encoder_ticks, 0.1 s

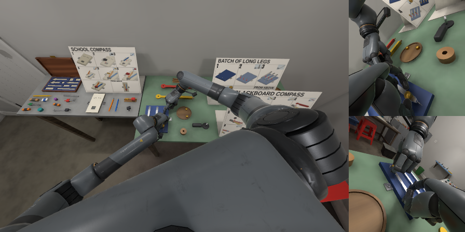R joints 28 41 -37 76 96 -72 -85, 516 -181 20, -2 15 -99, -13 98 15, 0, tips 35 77 94, 30 110 121, 6 40 65, -13 38 59. L joints 22 26 -70 103 15 -51 24, 412 -79 23, 0 1 -100, -57 82 1, 9, tips 17 -29 107, 25 -64 109, 6 -44 75, -13 -40 67. Torso joints 739. Base. Head -24 61. Camera 109 -26 695, 44 -19 -88, -40 -92 0
2363,2510,1632,2915,3139,1230,1080,0,35,77,94,30,110,121,6,40,65,-13,38,59,2303,2346,1257,3220,2221,1468,2321,9,17,-29,107,25,-64,109,6,-44,75,-13,-40,67,739,0,0,2048,1779,2747

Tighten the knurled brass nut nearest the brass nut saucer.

2364,2510,1628,2915,3132,1234,1083,0,35,77,94,30,106,122,6,40,65,-13,38,59,2304,2345,1256,3219,2221,1468,2320,2,17,-33,108,24,-59,109,6,-44,74,-13,-40,67,739,0,0,2048,1779,2747
